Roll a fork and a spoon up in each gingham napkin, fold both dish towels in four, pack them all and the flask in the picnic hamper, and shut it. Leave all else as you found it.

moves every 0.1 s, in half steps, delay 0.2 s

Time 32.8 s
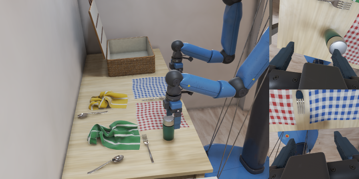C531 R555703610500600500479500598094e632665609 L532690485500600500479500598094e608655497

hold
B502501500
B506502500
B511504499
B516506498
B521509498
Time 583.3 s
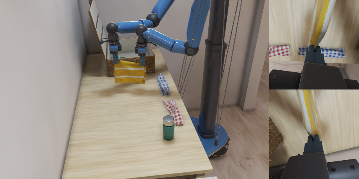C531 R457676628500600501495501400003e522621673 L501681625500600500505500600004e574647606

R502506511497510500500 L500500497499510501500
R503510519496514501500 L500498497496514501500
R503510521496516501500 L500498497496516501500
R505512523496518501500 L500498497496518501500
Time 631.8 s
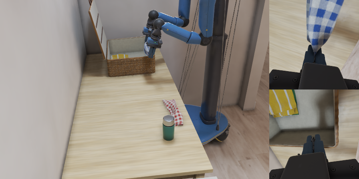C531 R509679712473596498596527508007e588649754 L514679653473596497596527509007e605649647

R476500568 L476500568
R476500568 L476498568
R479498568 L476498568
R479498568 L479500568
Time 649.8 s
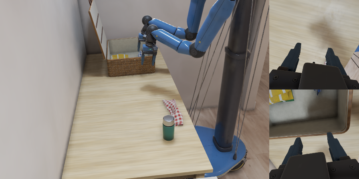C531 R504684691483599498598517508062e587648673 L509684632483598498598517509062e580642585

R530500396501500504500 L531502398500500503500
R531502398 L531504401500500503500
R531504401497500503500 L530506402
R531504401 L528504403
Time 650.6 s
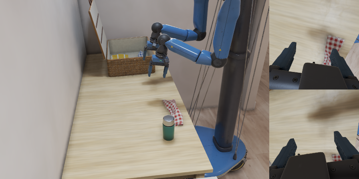C531 R517685648481598499598520509094e602649672 L522686589481598499598519509084e604649564

R534510398499500496500 L537510401499500496500
R535512400499500496500 L537510401499500496500
R537514401499500496500 L535512402
R537516401497500494500 L534514404499500496500
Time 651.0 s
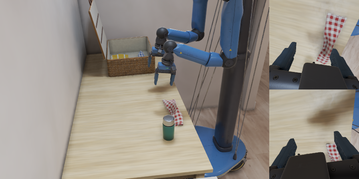C531 R525687625483599499598517509094e598649671 L530688567484599499598516509084e616649562

R539522401498500491500 L537520404499500493500
R541530403500500489500 L539530404498500489500
R539544410501500486500 L536544412499500484500
R534558422499500484500 L530558423499500484500
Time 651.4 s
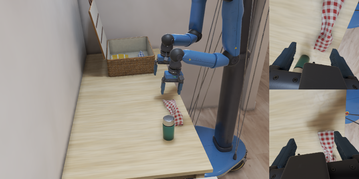C531 R533692604488599499599512508094e592649665 L538691546488599500599512509084e621648566

R522568450499500487500 L519570450499500487500
R511572476499500490500 L508574476499500493500
R505566493 L503566492499500496500
R500554497497500497500 L503552497499500496500
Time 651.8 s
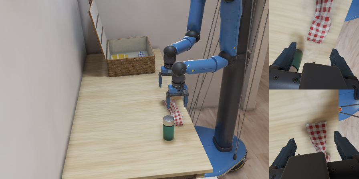C531 R540705590497600501600503509094e587647656 L544705532498600500600502509084e617648568

R500530500 L501530499
R500508500
R500500500500500500500
hold
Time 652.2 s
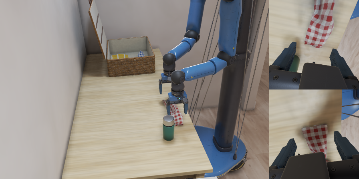C531 R540715589500600500600500509094e586647654 L544714531500600500600500508084e616649567

R500500500 L500502500
R502510496 L501512499
R503522492 L503522494500498500500
R505536490 L505536493
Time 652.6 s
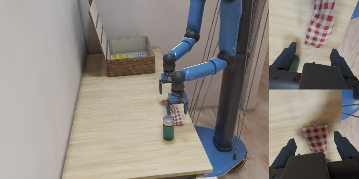C531 R540715589500600500600500508094e586647654 L544715531500600500600500508084e616649567

R505544490500498500500 L505546493
R503548494 L502548496
R501546499 L501546499
R501538501500500500500 L500538500
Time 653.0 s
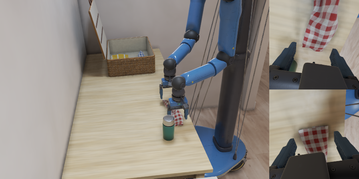C531 R541723587500600500600500509094e585646652 L545724530500600500600500509084e615649567

R500524500 L500526500
R500512500 L500512500
hold
hold
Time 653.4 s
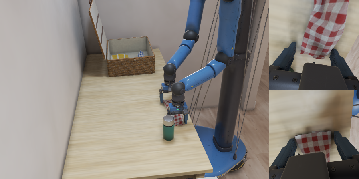C531 R541731587500600500600500509094e583645649 L545731530500600500600500509084e613649566

hold
R500500500
R500502500 L500500500
R500502500 L500502500
R500502500 L500504500
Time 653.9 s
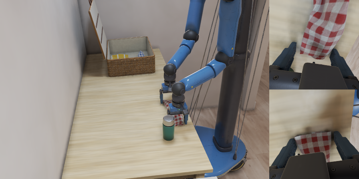C531 R541731587500600500600500509094e583645649 L545731530500600500600500509084e613649566

R500504500
R500504500 L500502500
R500506500
hold
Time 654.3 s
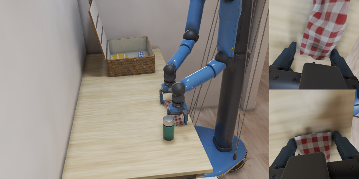C531 R541732587500600500600500509094e583645649 L545732530500600500600500509084e613649566

hold
R500504500500500500492 L500504500500500500492
hold
L500502500
R500502500
R501502501500500500492 L500502500500500500492
hold
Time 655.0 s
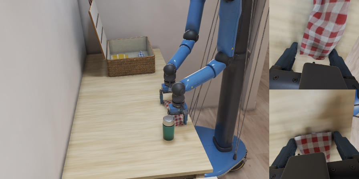C531 R541732587500600500600500509087e583645649 L545732530500600500600500509076e612649566

R500504500500500500492 L500502500500500500492
hold
R500504500500500500492 L500502500500500500492
hold
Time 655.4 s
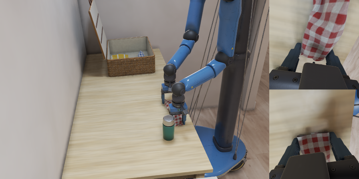C531 R541732587500600500600500509071e583645649 L545732530500600500600500509060e613649566

R499502501500500500492 L497504500500500500492
hold
R500504500500500500492 L499502499500500500492
hold
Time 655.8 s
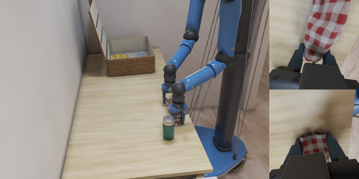C531 R541732587500600500600500509056e583645649 L545732530500600500600500509044e612649566

R500504500500500500492 L499504499500500500492
L500502500
R500504503500500500492 L500502500500500500492
hold
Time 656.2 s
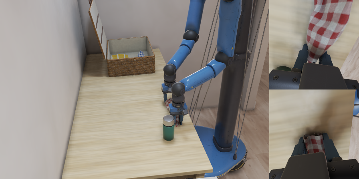C531 R541732587500600500600500509040e583645649 L545732530500600500600500509028e612649566

R500504503500500500492 L500504500500500500492
hold
R499504499500500500492 L500502500500500500495
hold
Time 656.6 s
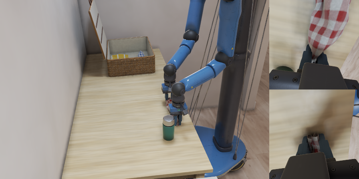C531 R541732587500600500600500509024e583645649 L545732530500600500600500509012e612649566

R499502499500500500493 L499502499500500500497
L497504500
R499502499500500500496 L497502500500500500497
hold
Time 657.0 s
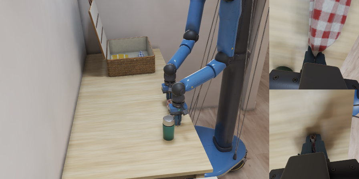C531 R541732587500600500600500509010e583645649 L545732530500600500600500509007e613649566

R499500499500500500497
R499502499
hold
hold
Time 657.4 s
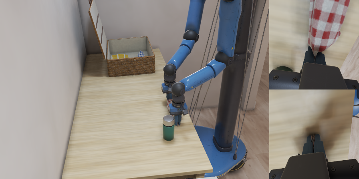C531 R541732587500600500600500509007e583645649 L545732530500600500600500509007e613649566

R499504499
hold
hold
hold
R499502499
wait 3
R499488499 L500486500
R499470499 L500468500
R500450497 L500450500
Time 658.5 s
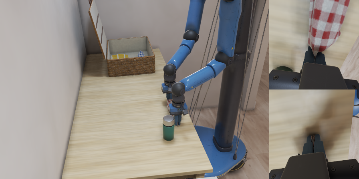C531 R541731587500600500600500509007e583645649 L545731530500600500600500509007e612649566

R501438499 L500440503
R500434500500500503500 L501436504500500503500
R499434501 L500434506
R496434504500500503500 L495434507500500503500
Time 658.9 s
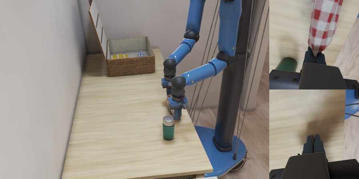C531 R541720587500600500600500509007e585646652 L545720530500600500600500509007e615649567

R494434508501500504500 L493436510501500504500
R491438511500500506500 L492440515501500504500
R489442515498500507500 L492444518500500506500
R486444523500500508500 L488446525501502507500
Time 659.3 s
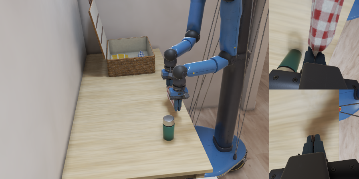C531 R540706589497600500600503509007e587647655 L544705532496600499599504509007e618648568

R483448529500500508500 L482448533500502508500
R480454535500500508500 L480456537500500508500
R479462536500502508500 L480464537501500507500
R482470530498500507500 L482472533501500507500
